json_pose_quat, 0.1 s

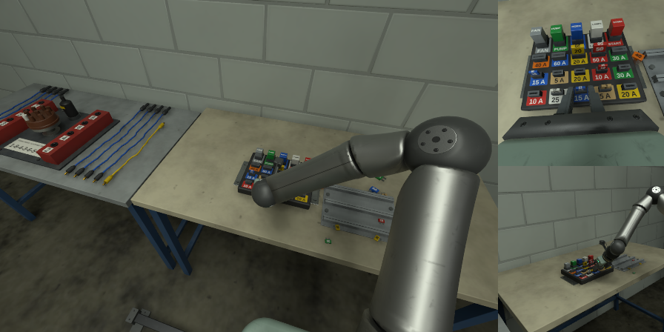R 526 231 60, 70 -1 -72, -1 -100 0, 27. Base. Camera 10 173 688, 67 20 -71, 28 -96 0
{"arm": {"position": [0.526, 0.231, 0.060], "rotation": [0.003, 0.927, -0.005, 0.376], "gripper": 0.027}, "base": [0.000, 0.000, 0.000]}

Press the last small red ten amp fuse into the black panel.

{"arm": {"position": [0.526, 0.218, 0.077], "rotation": [0.001, 0.934, -0.006, 0.358]}}
